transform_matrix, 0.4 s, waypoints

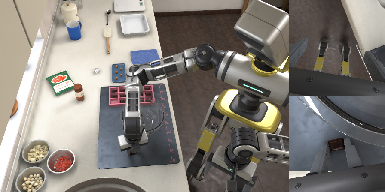R 440 -318 17, -7 -8 -99, -79 62 0, 29. L 463 56 228, 0 0 -100, 0 -100 0, 110. Base. Camera 913 60 1011, -56 -38 -73, -56 83 0
right matrix: -0.612 -0.788 -0.065 0.440 -0.784 0.616 -0.078 -0.318 0.102 0.004 -0.995 0.017; gripper: 0.029
left matrix: 1.000 0.001 -0.001 0.463 0.001 -1.000 0.000 0.056 -0.001 0.000 -1.000 0.228; gripper: 0.110
base: 0.000 0.000 0.000

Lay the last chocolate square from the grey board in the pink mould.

right matrix: -0.619 -0.782 -0.066 0.439 -0.779 0.623 -0.077 -0.319 0.102 0.004 -0.995 0.027; gripper: 0.026
